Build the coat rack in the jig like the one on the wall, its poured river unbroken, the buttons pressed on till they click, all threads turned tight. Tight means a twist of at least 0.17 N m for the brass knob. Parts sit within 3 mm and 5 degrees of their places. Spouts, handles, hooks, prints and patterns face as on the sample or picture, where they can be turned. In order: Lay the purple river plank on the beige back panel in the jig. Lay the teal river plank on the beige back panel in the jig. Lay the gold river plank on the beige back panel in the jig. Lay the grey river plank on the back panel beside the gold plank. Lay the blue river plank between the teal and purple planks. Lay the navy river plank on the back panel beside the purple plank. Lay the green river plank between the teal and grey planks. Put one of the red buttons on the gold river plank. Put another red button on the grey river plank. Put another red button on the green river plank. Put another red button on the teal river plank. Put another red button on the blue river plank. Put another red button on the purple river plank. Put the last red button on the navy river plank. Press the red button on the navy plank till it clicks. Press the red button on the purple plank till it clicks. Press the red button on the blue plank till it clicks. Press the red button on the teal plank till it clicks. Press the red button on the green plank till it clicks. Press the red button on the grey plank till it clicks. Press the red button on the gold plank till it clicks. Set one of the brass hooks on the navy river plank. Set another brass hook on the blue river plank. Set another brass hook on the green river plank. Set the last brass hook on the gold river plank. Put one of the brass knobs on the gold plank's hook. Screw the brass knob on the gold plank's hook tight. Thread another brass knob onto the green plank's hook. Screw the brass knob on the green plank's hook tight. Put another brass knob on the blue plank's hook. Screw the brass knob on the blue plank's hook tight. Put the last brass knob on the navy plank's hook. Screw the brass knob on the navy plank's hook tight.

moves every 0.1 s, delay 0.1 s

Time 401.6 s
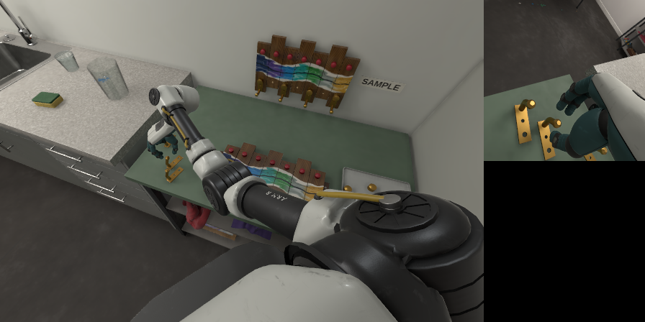C554 R432646366500600499404500471030t515524624i523569626m506570626r490540566l479540559e491599308 E469554

hold
hold
hold
hold
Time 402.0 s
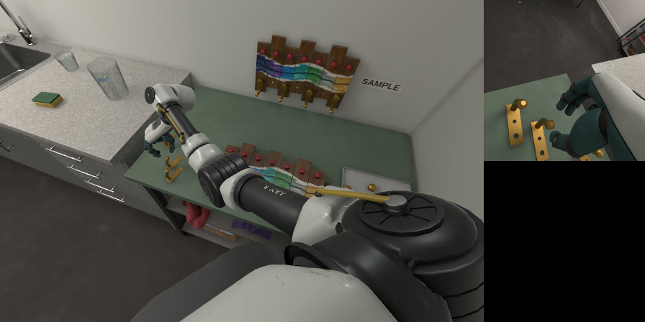C554 R430647368500600500404500470030t515524624i523569626m506570626r490540566l479540559e491598309 E469554

R499505499
R499512498501501500500
R499515498
R499514498
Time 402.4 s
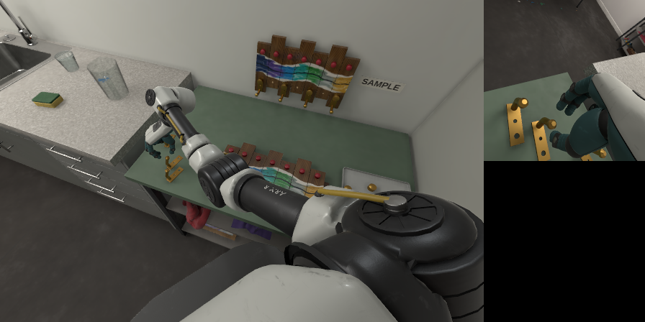C554 R430651367500600500404500471030t515524624i523569626m506570626r490540566l479540559e491599309 E469554

R500510499
R500506499
R500502499
hold
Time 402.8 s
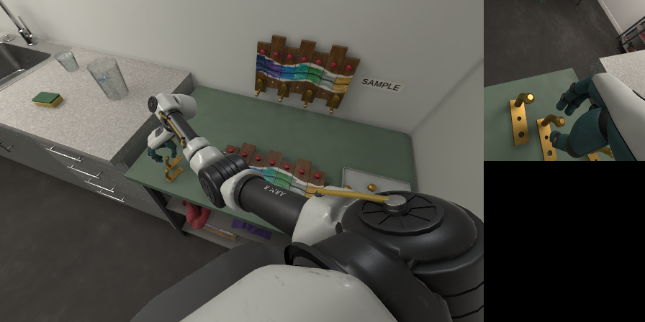C554 R430655368500600500404500471030t515524624i523569626m506570626r490540566l479540559e491598309 E469554

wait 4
R500499498
hold
hold
R500498498
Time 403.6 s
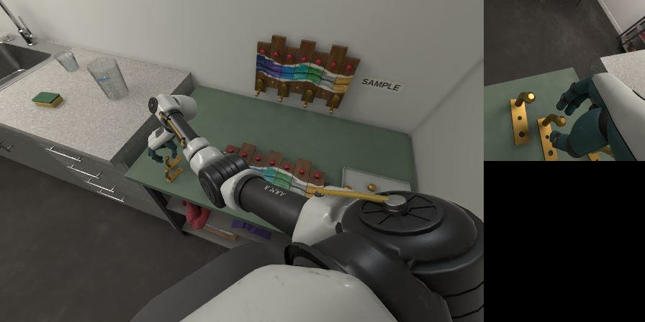C554 R430655368500600501404500471030t515524624i523569626m506570626r490540566l479540559e491598309 E469554

hold
hold
Rt500505500i500495500m500495500
hold
Rt500505500i500494500m500495500
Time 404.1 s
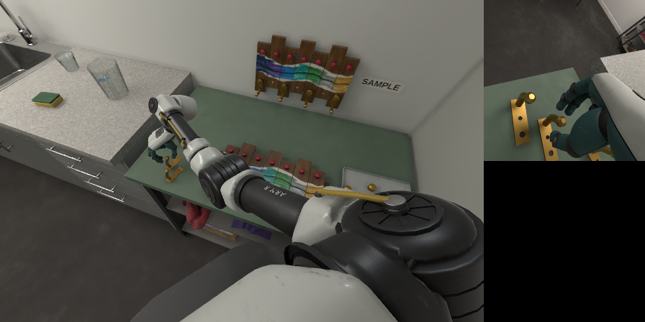C554 R430655367500600501404500471025t515527625i523567626m506567626r490540566l479540559e491599309 E469554

Rt500505500i500494500m500494500
Rt500504500i500494500
Rt500505500i500494500m501494500
Rt500505500i500494500m501494500
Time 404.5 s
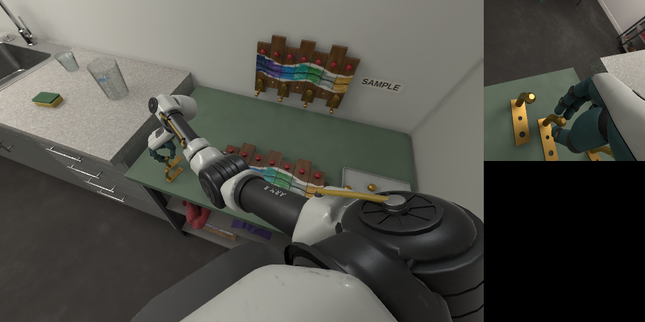C554 R430655367500600501404500471014t515532625i523560626m506561626r490540566l479540559e491599309 E469554

Rt500501500m500494500
Rt500504499i500498499m500498499
Rt501509497i499497498m499498498r500500498l500500499
Rt501513496i499496498m500497497r500500497l500500497
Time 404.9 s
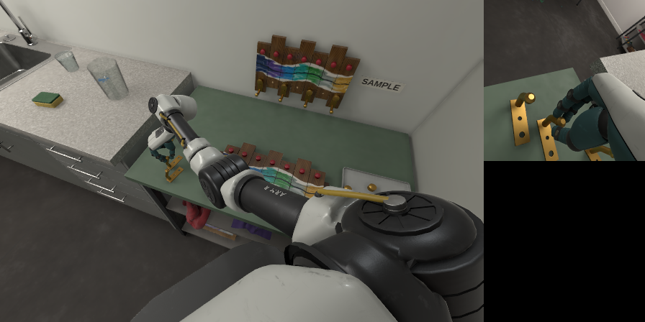C554 R430655367500600501404500471009t515532625i524556626m507558626r490540566l479540559e491599309 E469554

hold
Ri499494499m500494498r500500497l501500498
Ri499494498r500500497l501501498
Rl501501498
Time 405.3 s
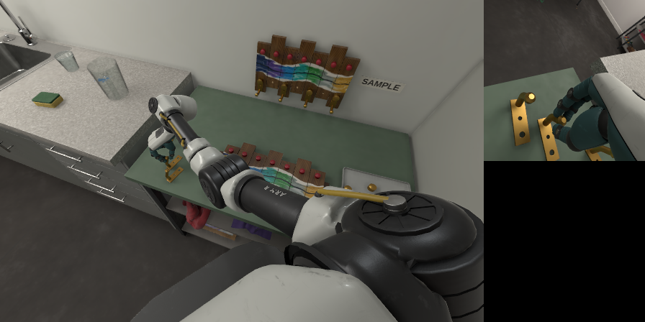C554 R430655367500600501404500471008t515534624i524556626m507558625r490540563l479540556e491599309 E469554

Ri499495498r500500497l500500498
Rl500500498
R500497499r500501497l500500498
R500494499
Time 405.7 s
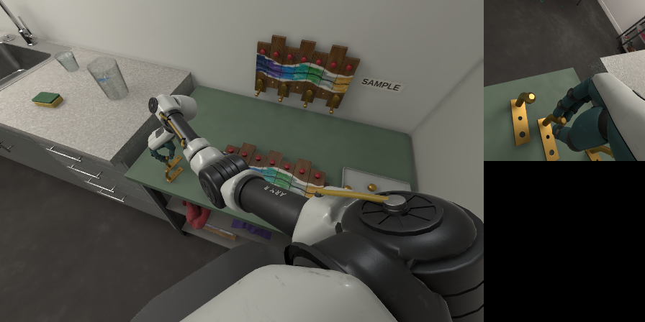C554 R430655367500600501404500471007t515534624i524556625m507558626r490540559l479540554e491599309 E469554

R502489499t502511497r500501498l500501498
R512483499500499500500
R526479498500498500500
R540482497500497500500m499494497r499501499
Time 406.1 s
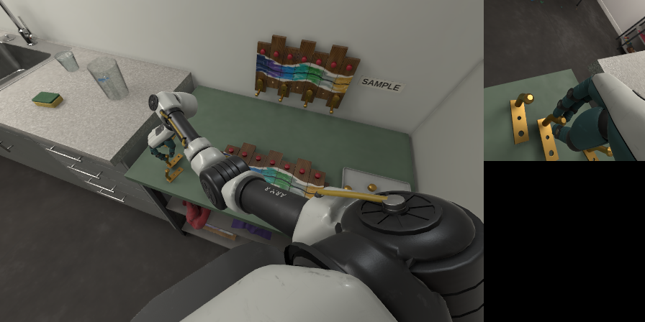C554 R434651368500600501404500471007t515534624i524556626m507558626r490541557l478541551e494602308 E469554

R549485495500496500500
R554487492499496500500
R552487489499496500500r500502499
R552488484500495499500
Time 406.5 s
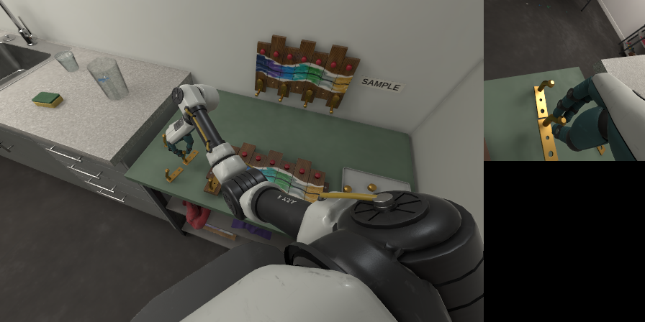C554 R454645366499600501406500466007t516534624i524556626m506557626r490542556l478541551e509613306 E469554

R549488480500495499500
R548488475499495499500
R547489471499495500500
R544492467499496500500
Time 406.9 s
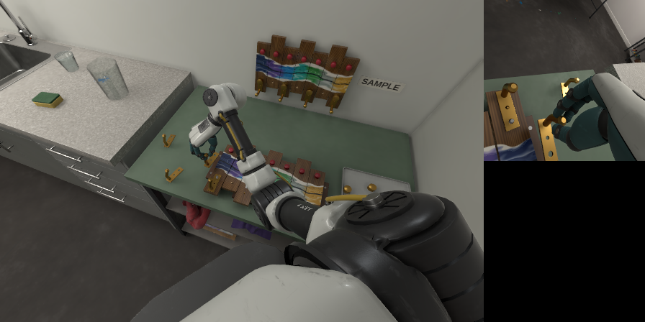C554 R472641359500600501408501460007t516534624i524556626m506557626r490543555l478541551e522619303 E469554

R542494464499496500500
R538495460499496500500
R535496458499495500500
R529500459499496500500
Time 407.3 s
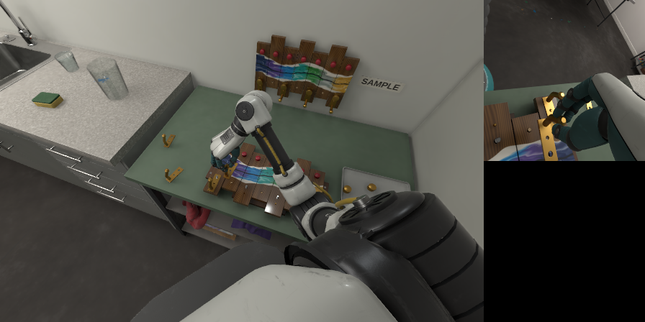C554 R489638345500600501411500455007t516534624i524556626m506557626r490543555l478541551e547622297 E469554

R522505465499497500500
R513510477t500511496
R505511488
R500507496
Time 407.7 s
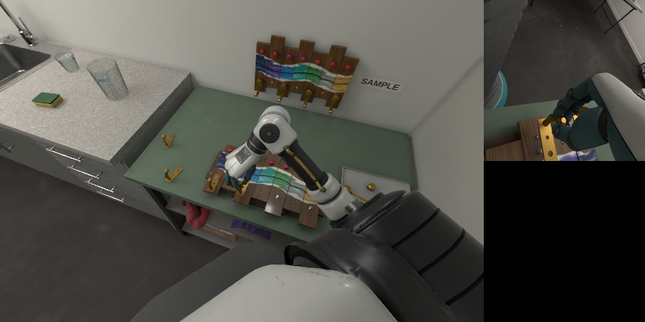C554 R499641330500600501413500451007t515535624i524556626m506557626r490543555l478541551e567620288 E469554

R499502499500499499500
hold
R499498500500500500500
hold
